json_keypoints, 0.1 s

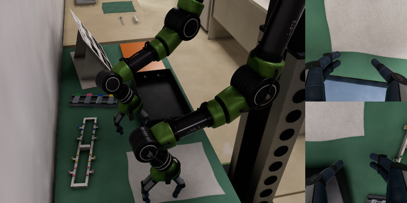R 464 -32 72, 0 -1 -100, 100 -4 1, 63, tips 0 -40 145, 12 41 147, -12 41 147. L 426 277 49, 10 1 -100, -99 6 -9, 73, tips 0 45 146, 12 -45 147, -12 -45 147. Base. Camera 589 844 864, -19 -78 -60, -97 23 0
{"right": {"points": [463.1, -31.4, 192.0, 422.2, -30.6, 71.8, 505.2, -33.8, 72.2], "thumb": [0.0, -39.6, 145.2], "index": [11.5, 40.6, 146.6], "middle": [-11.5, 40.6, 146.6]}, "left": {"points": [414.3, 275.1, 168.0, 379.4, 279.4, 44.1, 472.2, 274.1, 52.9], "thumb": [0.0, 45.4, 145.8], "index": [11.5, -45.0, 146.7], "middle": [-11.5, -45.0, 146.7]}, "base": [0.0, 0.0, 0.000]}

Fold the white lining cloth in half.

{"right": {"points": [415.1, 9.7, 191.4, 370.7, 12.2, 71.6, 458.5, 7.2, 71.3], "thumb": [0.0, -44.2, 145.2], "index": [11.5, 42.5, 146.6], "middle": [-11.5, 42.5, 146.6]}, "left": {"points": [389.7, 266.1, 173.4, 365.5, 270.5, 49.6, 443.0, 264.7, 59.0], "thumb": [0.0, 38.8, 145.2], "index": [11.5, -39.8, 146.6], "middle": [-11.5, -39.8, 146.6]}, "base": [0.0, 0.1, 0.000]}
